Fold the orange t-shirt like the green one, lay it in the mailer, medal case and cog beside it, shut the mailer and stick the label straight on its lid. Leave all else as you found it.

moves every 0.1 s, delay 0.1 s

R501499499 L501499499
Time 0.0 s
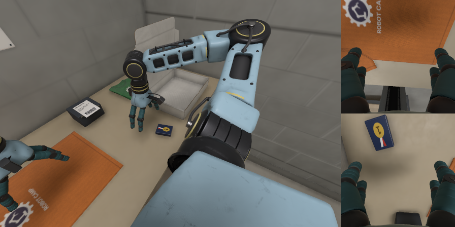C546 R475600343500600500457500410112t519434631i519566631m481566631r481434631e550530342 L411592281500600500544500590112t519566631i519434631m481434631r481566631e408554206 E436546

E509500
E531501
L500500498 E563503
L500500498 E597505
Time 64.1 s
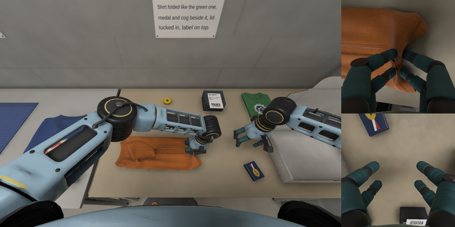C555 R582635309500600500400500501058t519463631i519537631m481537631r481463631e625557249 L527654307488599501599512500002t518511629i519492628m481490629r481508628e463570296 E500554

L491479499499500496500
L489478499499500496500
L487477499500500496500
L485475499500500496500
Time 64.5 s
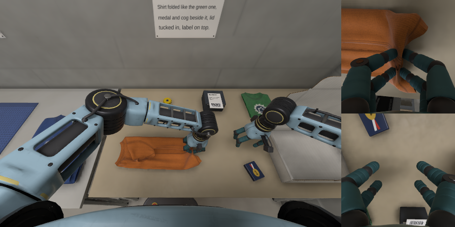C555 R582635309500600500400500501058t519463631i519537631m481537631r481463631e625557249 L524648307492600500600508500002t518511629i519492628m481490629r481508628e457566300 E500554

L482474499500500495500
L479474499500500494500
L477475499500500494500t500480489m500529481
L474476499499500494500
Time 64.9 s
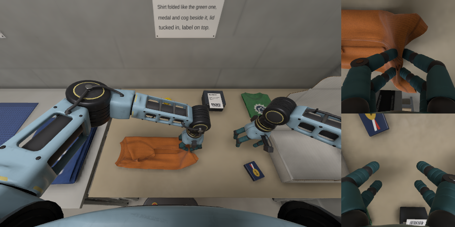C555 R582635308500600500400500501058t519463631i519537631m481537631r481463631e625557249 L519640307498600501600502500002t518511629i519492628m481491629r481508628e447562302 E500554

L472477499499500494500
L468478499499500494500
L466479500500500494500
L474485499
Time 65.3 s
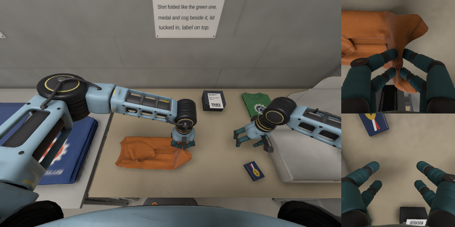C555 R582635308500600500400500501058t519463631i519537631m481537631r481463631e625557249 L510633307505600500600495500002t518511629i519493628m481491629r481508628e434558303 E500554

L484491499
hold
hold
hold
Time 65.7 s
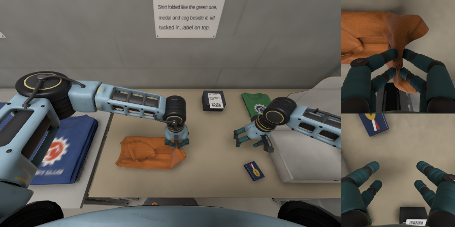C555 R582635309500600500400500501058t519463631i519537631m481537631r481463631e625557249 L507631307506600500600494500002t518511629i519493628m481491629r481509628e429557303 E500554

hold
hold
hold
L498500499
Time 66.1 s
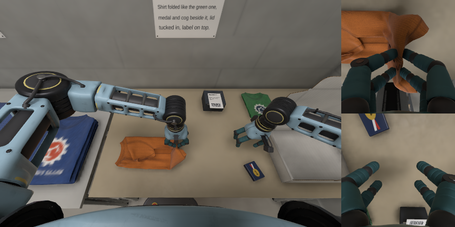C555 R582635308500600500400500501058t519463631i519537631m481537631r481463631e625557249 L506631307506600500600494500002t518511629i519493628m481491629r481509628e429557303 E500554

hold
L498500499
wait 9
L487496499500500498500
L474494499500500495500i500527483
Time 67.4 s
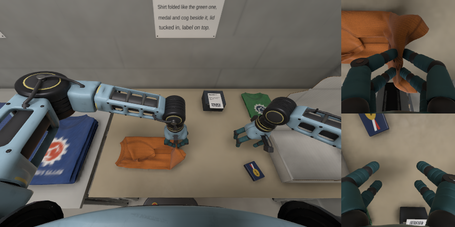C555 R582635308500600500400500501058t519463631i519537631m481537631r481463631e625557249 L506631307507600500600493500002t518511629i519493627m481491629r481509628e428557302 E500554

L463494499500500493500
L457497499500500493500
L455500499500500493500
L455502499500500493500
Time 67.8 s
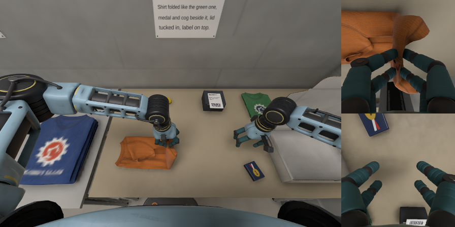C555 R582635308500600500400500501058t519463631i519537631m481537631r481463631e625557249 L494630307514599501599486500002t518511629i519493627m481491628r481509628e413556298 E500554

L456503499499500493500r500471481e452497473
L458505499499500493500
L459508499500500493500
L460511498500500493500
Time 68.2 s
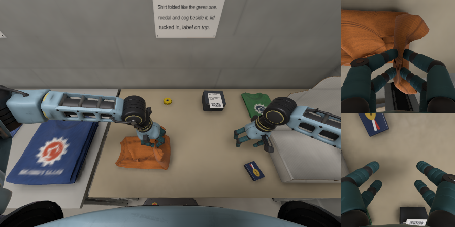C555 R582635309500600500400500501058t519463631i519537631m481537631r481463631e625557249 L481631307521598500598479500002t518511629i519493627m481491628r481509629e398555289 E500554

L462515498500500494500
L464518499500500494500
L466520499500500495500
L469520499500500495500
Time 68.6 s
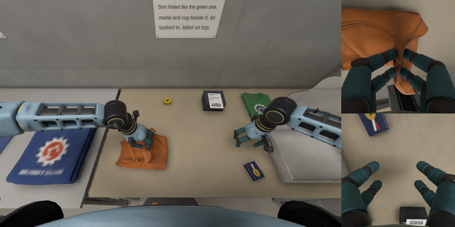C554 R582635309500600500400500501058t519463631i519537631m481537631r481463631e626557249 L471636307528596500596472500002t518511629i519493627m481491628r481509629e389557280 E500554

L471520499500500495500
L473519499500500495500
L475519499500500496500
L477518499500500496500
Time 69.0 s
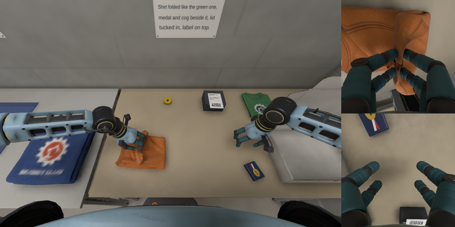C554 R582635309500600500400500501058t519463631i519537631m481537631r481463631e626557249 L462642307533594500594467500002t518511629i519493627m481491628r481509629e384559273 E500554

L479517499500500497500
L480516499501500497500
L482516499501500497500
L483515499501500497500
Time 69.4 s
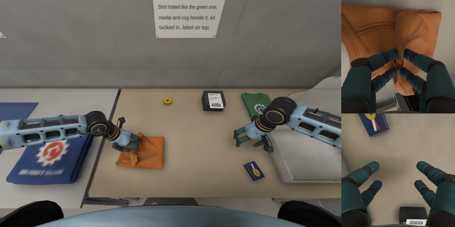C555 R582635309500600500400500501058t519463631i519537631m481537631r481463631e625557249 L456648307536593500593464500002t518511629i519493627m481491628r481509629e381560268 E500554

L486514499500500497500
L487513499500500497500
L488512500500500497500
L489512500500500497500
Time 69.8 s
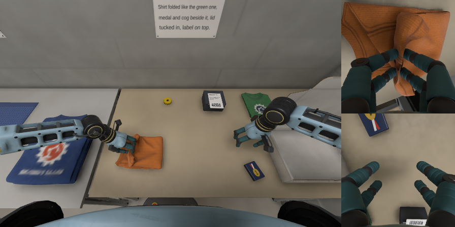C554 R582635309500600500400500501058t519463631i519537631m481537631r481463631e626557249 L452652307539592500592461499002t518512629i519494627m481491628r481509629e380561266 E500554

L489512499500500497500
L490511499
L493508499500500498500
hold
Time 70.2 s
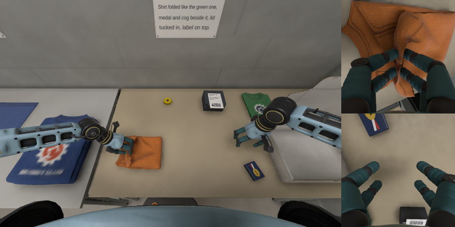C554 R582635309500600500400500501058t519463631i519537631m481537631r481463631e626557249 L449655307542591500591458499002t518512629i519494627m481491628r481509629e380562265 E500554

hold
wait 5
L501499499
hold
hold
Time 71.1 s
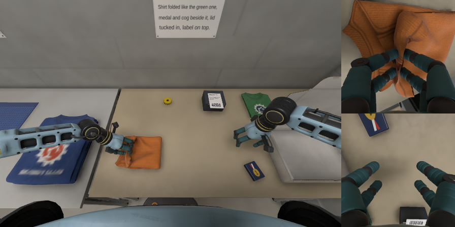C554 R582635309500600500400500501058t519463631i519537631m481537631r481463631e626557249 L449656307542591500591458500002t518512629i519494627m481491628r481509629e380562265 E500554

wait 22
L499500499
L497501499
L496501499
L495501499t500481490i500523486m500526484r500473484
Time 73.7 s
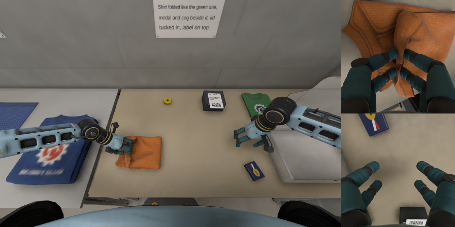C554 R582635309500600500400500501058t519463631i519537631m481537631r481463631e626557249 L449656307542591500591458499002t518512629i519494627m481491628r481509629e380562265 E500554

L495500499500500503500t500484493i500519490m500521489r500478488
L494500499500500506500t500486493i500517491m500519490r500480489
L493499499500500509500t500490496i500511495m500513494r500486493
L493498499500500511500t500501500i500497501m500499500r500500499e502494507
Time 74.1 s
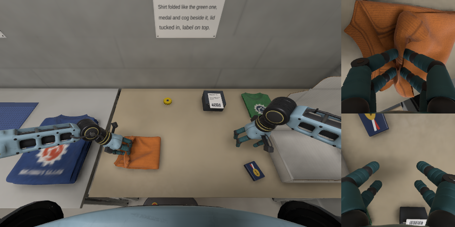C554 R582635309500600500400500501058t519463631i519537631m481537631r481463631e626557249 L447656307538592499592462499002t518512630i519493627m481491629r481509629e380562265 E500554

L493498499500500511500t500510501i500485503m500487502r500513502
L493498499500500511500i500486503m500488502r500512502
L493499499500500511500t501517501i500479503m500480502r500520502
L493498499500500511500t500506501i500491501m500492501r500509501
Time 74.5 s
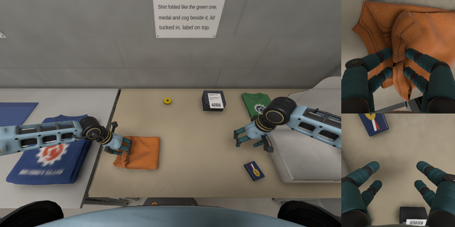C554 R582635309500600500400500501058t519463631i519537631m481537631r481463631e626557249 L444656307527596499596473499027t518522631i519479631m481479631r481521631e381560267 E500554

L492499499500500512500t500511500i500487500m500488500r500512500
L493498500501500511500i500493500
L494499500501500508500t500506500i500494500
Lm500497500
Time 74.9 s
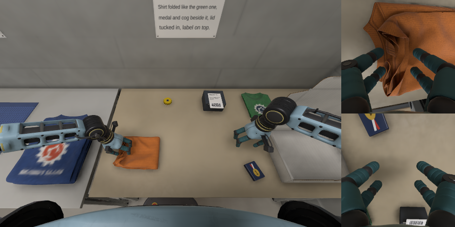C554 R582635309500600500400500501058t519463631i519537631m481537631r481463631e626557249 L442656307516599500599484499048t518532631i519468631m481468631r481532631e382560269 E500554

L499499499500500502500
hold
hold
L500500499
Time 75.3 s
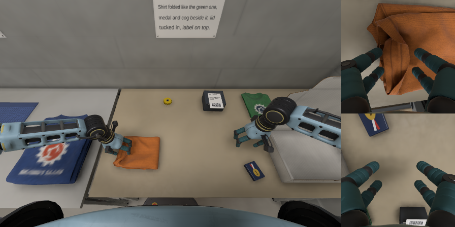C554 R582635309500600500400500501058t519463631i519537631m481537631r481463631e626557249 L442656307514599500599486499050t518533631i519467631m481467631r481533631e382560269 E500554

hold
hold
hold
hold
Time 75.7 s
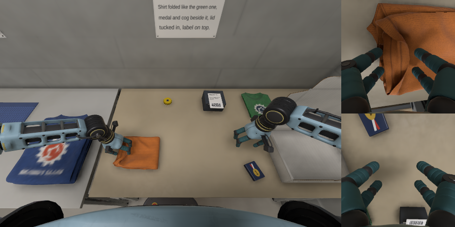C554 R582635309500600500400500501058t519463631i519537631m481537631r481463631e626557249 L442656307514599500599486499050t518533631i519467631m481467631r481533631e382560269 E500554

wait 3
R493499499 L498503499
R486499499 L497506499
R479499499 L495507499
R475500499500500501500 L493506499
